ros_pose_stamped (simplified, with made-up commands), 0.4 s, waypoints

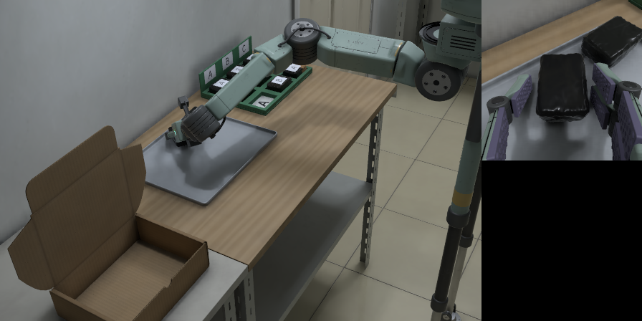R 854 258 36, 65 -49 -59, -60 -80 0, 65. Base. Camera -66 1415 999, 43 -68 -59, -86 -50 -5
pose: {position: {x: 0.8537, y: 0.2577, z: 0.0356}, orientation: {x: 0.845, y: -0.281, z: 0.431, w: 0.144}}
gripper: {position: 0.0654}
base: {forward: 0.0000, left: 0.0000, turn_left: 0.000}

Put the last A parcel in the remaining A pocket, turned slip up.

pose: {position: {x: 0.8534, y: 0.2579, z: 0.0351}, orientation: {x: 0.846, y: -0.281, z: 0.430, w: 0.143}}
gripper: {position: 0.0484}
